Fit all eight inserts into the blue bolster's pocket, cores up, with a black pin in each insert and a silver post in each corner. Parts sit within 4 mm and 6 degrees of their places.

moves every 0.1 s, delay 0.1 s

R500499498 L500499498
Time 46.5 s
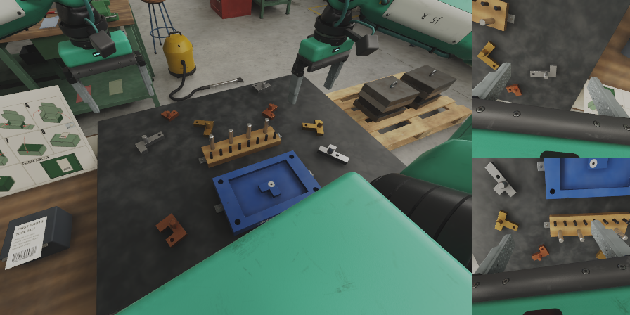C553 R551576357501600499414500449110e635543325 L441572344500600499414500449110e382528272

B500496500
B500486500
B500473500
B500461500
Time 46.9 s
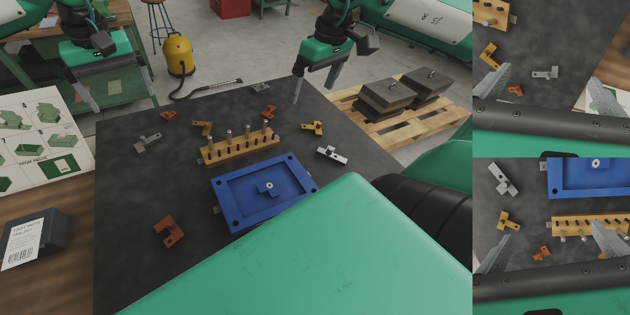C553 R551576357501600499414501449110e636543325 L442572344501600500414500449110e383528273

B500451500
B500445500
B500443500
B500444500
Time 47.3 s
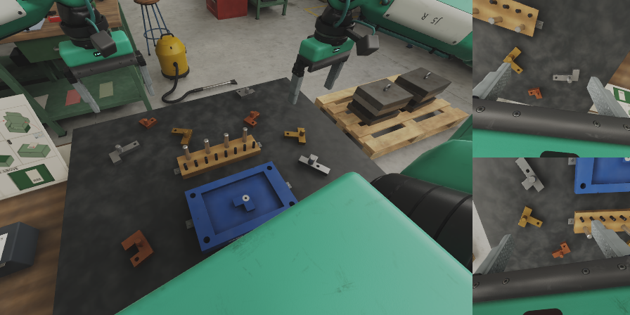C553 R551576357501600499414500449110e632543323 L441572344500600499414500450110e379528271

R498498498 B500450500
B500459499
B500468499
B500481500
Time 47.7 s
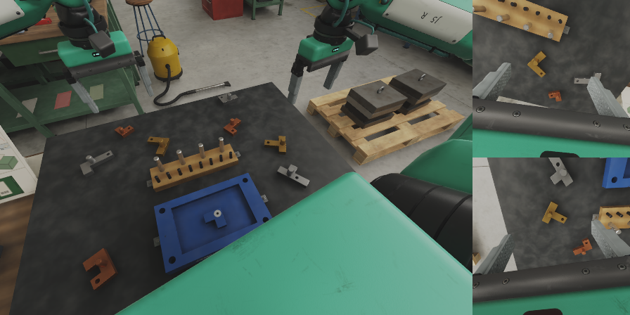C553 R550576357501600499414500449110e632542323 L441572344500600499414499449110e379528270

hold
hold
hold
hold
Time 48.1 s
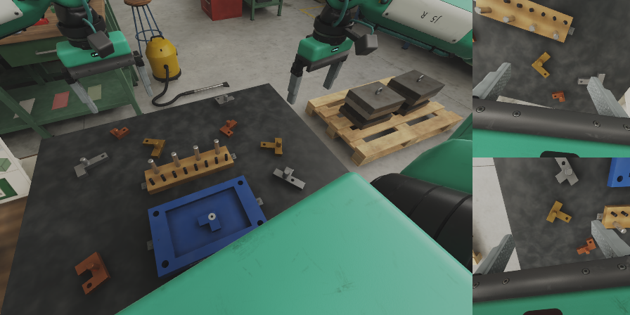C553 R550576357501600499414500449110e635542325 L441572344500600499414500449110e382528272

hold
L502499500
hold
hold
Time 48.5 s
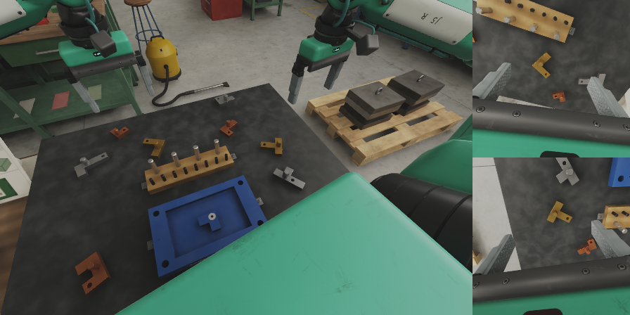C553 R551576357501600499414500449110e635543324 L441572344500600499414500450110e382528272

hold
hold
R499509501500502500500 L498506490
R497520504500505500500 L494513479
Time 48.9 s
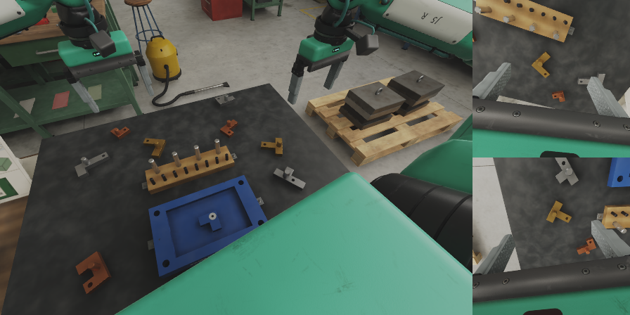C553 R551576357501600499414500450110e635543325 L441572344500600499414500450110e382528272

R495530505500512500500 L490519470
R493537507501518500460 L488524463500500500460
R493541508501522500460e496509507 L488527459500500500460
R494544509500524501460 L488527458500500500460
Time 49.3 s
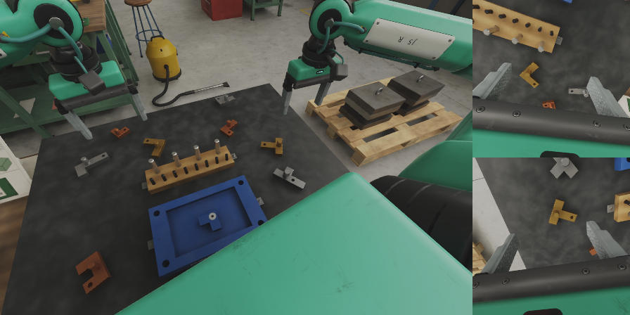C553 R549591360501600499405501469087e634544326 L437582330500600500414500449098e373532264

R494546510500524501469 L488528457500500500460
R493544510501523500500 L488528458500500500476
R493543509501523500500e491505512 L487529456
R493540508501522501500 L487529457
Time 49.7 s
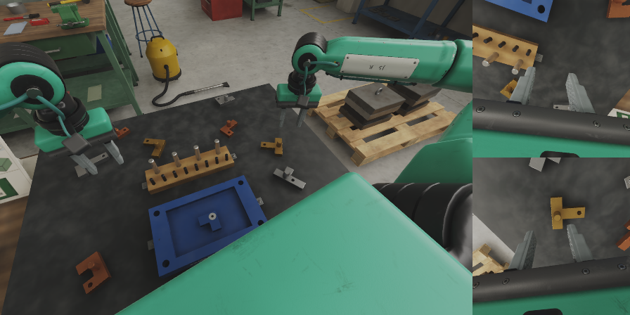C553 R546612365501600499400501505045e632547330 L431595312500600500414500450045e362539251

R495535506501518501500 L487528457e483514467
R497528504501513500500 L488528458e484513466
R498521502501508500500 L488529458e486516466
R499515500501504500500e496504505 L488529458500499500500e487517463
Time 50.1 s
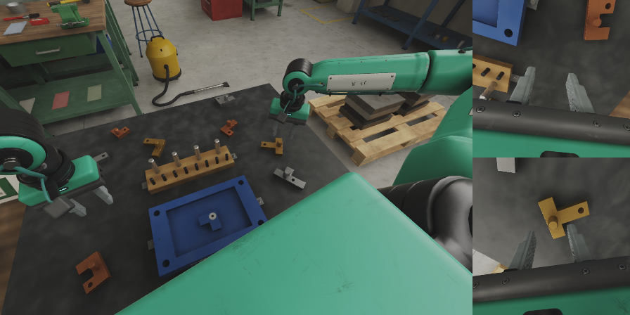C553 R544627368501600500405501530045e628549334 L426608293500600500414500449045e354546236

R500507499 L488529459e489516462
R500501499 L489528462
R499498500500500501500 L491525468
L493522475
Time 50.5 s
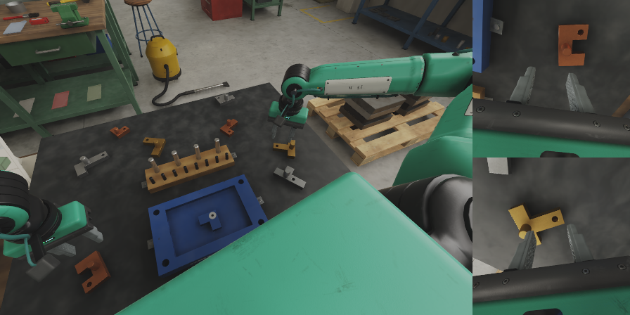C553 R544629368500600500405500532045e627550335 L421620277500600501414500449045e350552220

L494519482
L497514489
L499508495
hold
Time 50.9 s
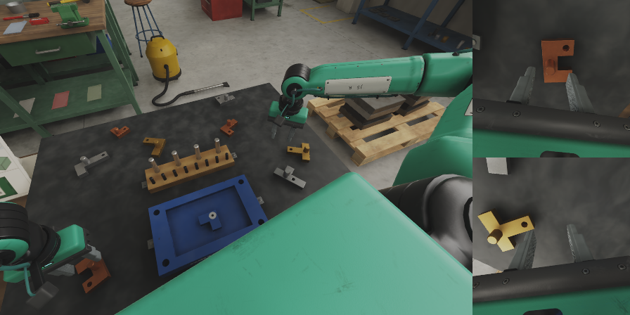C553 R544629369500600500405500532045e628550335 L419628270500600500414500449045e348557211

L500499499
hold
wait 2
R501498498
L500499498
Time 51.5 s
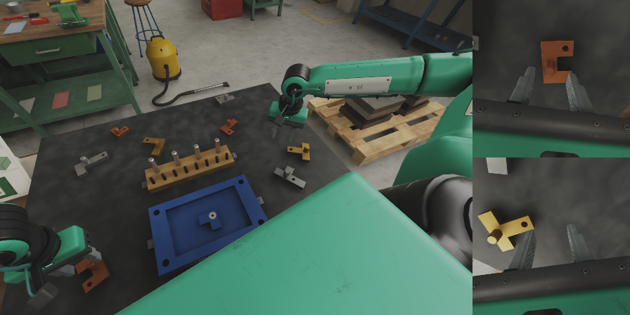C553 R544629369500600500405500532045e627550335 L419628270500600500414500449045e348557211

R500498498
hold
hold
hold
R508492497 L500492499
